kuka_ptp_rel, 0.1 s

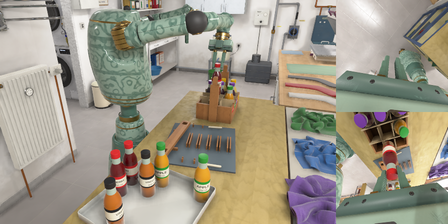R joints 107 23 -102 82 -131 136 -56, 479 -184 1145, -18 -34 -92, 88 -47 0, 28. L joints 89 78 -72 94 137 -130 64, 415 493 1160, 0 0 -100, 3 -100 0, 16. Torso joints 419. Base. Camera 166 -1339 1440, 5 91 -42, 100 -6 -2

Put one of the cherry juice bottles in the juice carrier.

R: PTP_REL {A1 -0.11, A2 0.10, A3 -0.05, A4 -0.05, A5 0.02, A6 -0.22, A7 0.00}
R: GRIP(17.9)
L: PTP_REL {A1 0.05, A2 -0.04, A3 -0.02, A4 0.09, A5 0.05, A6 -0.07, A7 0.17}
